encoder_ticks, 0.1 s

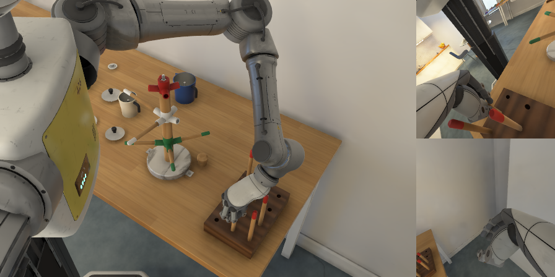R joints -28 86 31 111 -64 48 -159, 465 -400 488, 5 64 -77, 100 -9 -1, 30, tips 15 28 134, 25 73 136, 7 74 135, -11 43 72. L joints 76 41 -104 106 118 -53 -96, 436 110 126, 0 0 -100, 90 43 0, 4, tips 17 -38 134, 26 -57 135, 7 -61 135, -11 -44 71. Torso joints 902. Base. Camera 330 -475 1026, 3 69 -72, 100 -1 3
1732,3023,2396,3310,1317,2596,235,30,15,28,134,25,73,136,7,74,135,-11,43,72,2914,2519,862,3253,3395,1449,951,4,17,-38,134,26,-57,135,7,-61,135,-11,-44,71,902,0,0,2048

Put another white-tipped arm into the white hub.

1732,3023,2396,3310,1317,2596,236,30,15,28,134,25,73,136,7,74,135,-11,43,72,2925,2530,868,3269,3399,1444,959,0,17,-41,133,25,-56,135,7,-60,134,-11,-44,71,902,0,0,2048
